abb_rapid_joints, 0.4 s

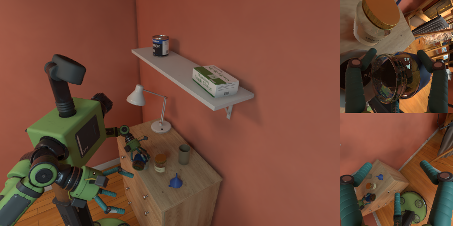R joints 29 82 14 138 -87 77 29, 417 -255 518, 73 34 -60, 42 -91 -1, 102. L joints -45 -5 35 128 -107 65 2, 268 254 106, 70 -42 -58, 37 -48 80, 90. Torso joints 932. Camera 637 -607 1071, -20 81 -55, 97 25 2
T_ROB_R: MoveAbsJ [29.4,81.6,13.5,138.4,-87.0,76.7,29.3], vmax, fine, tool0;
T_ROB_R: g_MoveTo 101.9;
T_ROB_L: MoveAbsJ [-44.8,-5.1,34.8,127.8,-107.2,65.1,2.2], vmax, fine, tool0;
T_ROB_L: g_MoveTo 90.5;
Set_torso [932.1];

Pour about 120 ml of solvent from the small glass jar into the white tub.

T_ROB_R: MoveAbsJ [29.3,81.4,13.8,138.4,-87.0,76.9,29.3], vmax, fine, tool0;
T_ROB_R: g_MoveTo 102.0;
T_ROB_L: MoveAbsJ [-44.8,-5.1,34.8,127.9,-107.1,65.2,2.3], vmax, fine, tool0;
T_ROB_L: g_MoveTo 80.9;
